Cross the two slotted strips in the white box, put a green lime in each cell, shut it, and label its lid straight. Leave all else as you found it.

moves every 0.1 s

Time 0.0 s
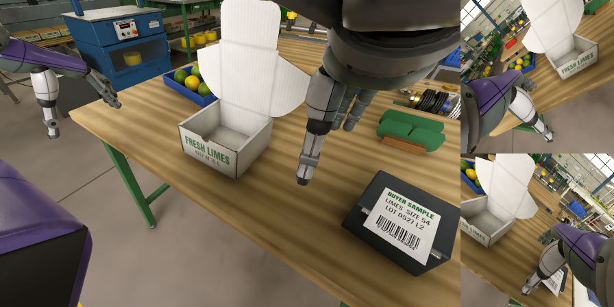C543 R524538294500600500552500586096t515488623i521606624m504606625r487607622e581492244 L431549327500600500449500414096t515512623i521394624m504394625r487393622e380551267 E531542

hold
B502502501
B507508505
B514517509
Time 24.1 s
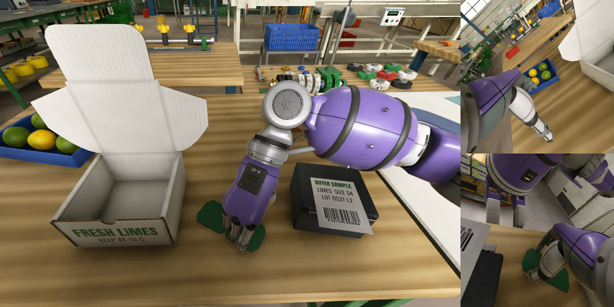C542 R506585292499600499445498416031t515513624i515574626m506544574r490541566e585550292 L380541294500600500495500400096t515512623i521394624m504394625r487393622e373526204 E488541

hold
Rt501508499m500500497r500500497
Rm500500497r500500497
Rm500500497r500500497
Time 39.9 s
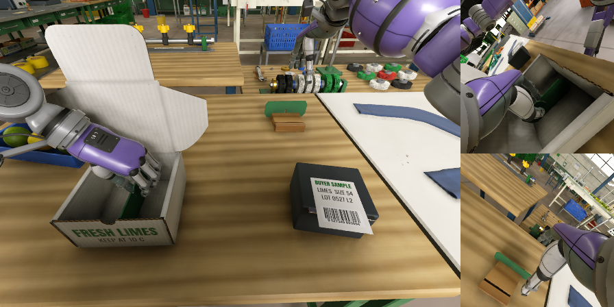C542 R548550394500600500488500599096t515487623i521606624m504606625r487606622e571521301 L452577310505599515401503514014t515468624i521439625m504439626r487438621e386538250 E488541

hold
R500503500t500503501i500492501m500496500r500497500 L500489500t500503500i500497500m500497499r500497500
R500507500t500509501i500487501m500490500r500492500 L500476499t500505500i500495500m500495499r500495500
R500509500t500511501i500485501m500487500r500489500 L500464496m500495500
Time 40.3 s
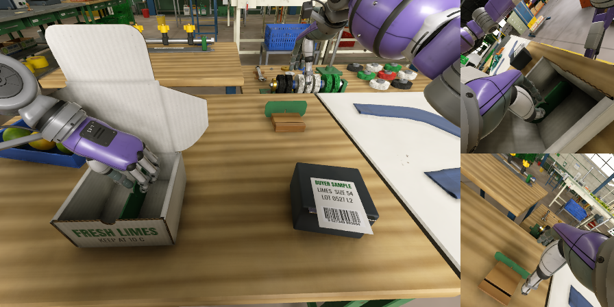C542 R548551394500600500488500599096t515489623i521601625m504604625r487604622e571521301 L452574310505599515401503514017t515469624i521437625m504437625r487436621e386537250 E488541

R500509500t500512500i500487500m500487500r500489499 L498459492500499500500e497482497
R500509500t500512500i500487500m500487500r500489500 L489461488499491499500e490481485
R500509500t500513500i500488500m500488500r500489500 L479469485498482499500e484485472
R500508499t500514500i500488500m500488500r500488500 L470479487497475498500e482490464
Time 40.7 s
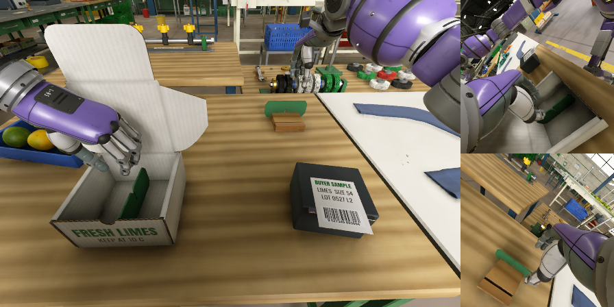C542 R548555394500600500488500599061t515507624i521581625m504585625r487588622e572523300 L448557305504599515400504502024t515473624i521434625m504433625r487433621e382530244 E488541

R500508500t500512500i500488500m500488500r500488500 L464485491497471498500
R501509500t500510500i500489500m500488500r500488500 L462489493496469498500
R500509500t500510500i500495500m500488500r500488500 L462489495497468499500
R500508500t500509500i500496500m500496500r500495500 L462489495497468499500
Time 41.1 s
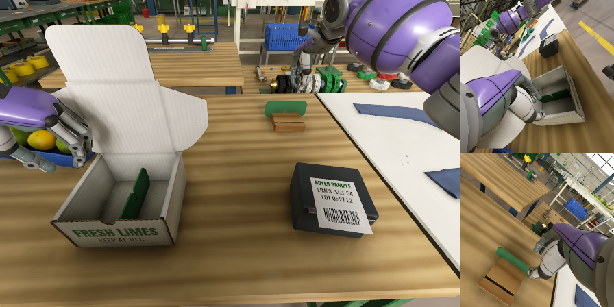C542 R548559394500600500489500599034t515520624i521568625m504570625r487573622e573525300 L432551302501599511410505458024t515473624i521434625m504433625r487433621e376527228 E488541

R500508500t500503500m500496500r500494500 L463489495497468498500
R500509500t500503500 L462489495497468498500
R500509500i500498500m500499500 L462489494497468498500
R500509500t500507499i500496499m500498500 L461490494496468499500
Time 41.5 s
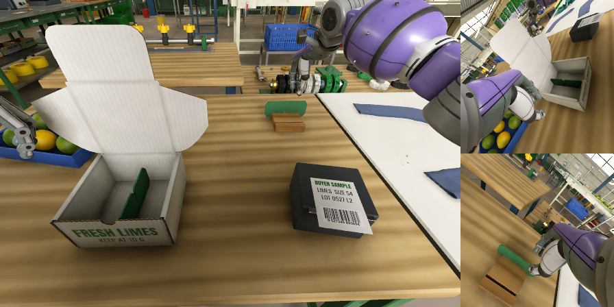C542 R548563394500600500488500599026t515525624i521566625m504567625r487567622e574527300 L416547300499600507439505421024t515473624i521434625m504433625r487433621e374526215 E488541

R500508500t500501500i500499500m500500501 L462490495496469499500
R501509500t500501500i500501500m500499500 L462489495497469499500
R500508500 L465490495497471498500
R500505500t500499500 L473492496498477499500
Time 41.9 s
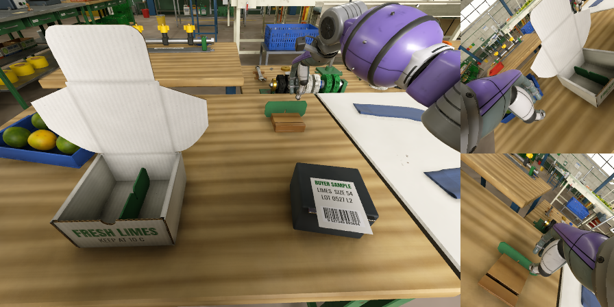C542 R548566394500600500488500599023t515528624i521565625m504566625r487567622e575529300 L400542297500600501479501402024t515473624i521434625m504433625r487433621e373526209 E488541

Ri500501500 L480494498498483500500
L490497499499492500500
hold
L500501500500500500500
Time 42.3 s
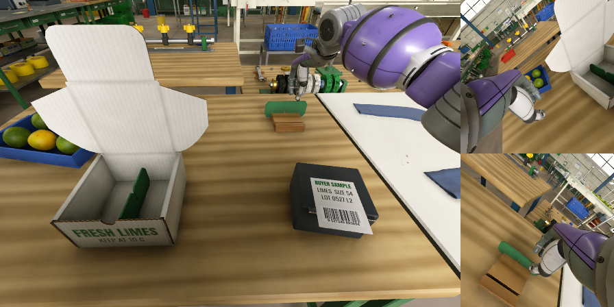C542 R548567394500600500488500599024t515527624i521566625m504566625r487567622e575529300 L395541297501600500494500400024t515473624i521434625m504433625r487433621e373525209 E488541

hold
R500501500t500502500i500498500m500498500r500497500
R500509499499501500500t500505500i500496500m500495500r500494500
R501517499i500496500e503504498
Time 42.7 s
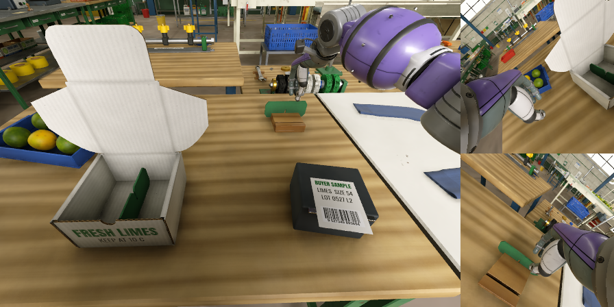C542 R548568394500600500489500599020t515529624i521565625m504564625r487564622e575530300 L395541297501600500494500400024t515473624i521434625m504433625r487433621e373526209 E488541

R501520500t500504500i500496500m500495500r500494500
R501518500t500504500i500496500m500495500r500494500
R499512500t500504500i500495500m500495500r500494500
Rt500504500i500495500m500495500r500494500
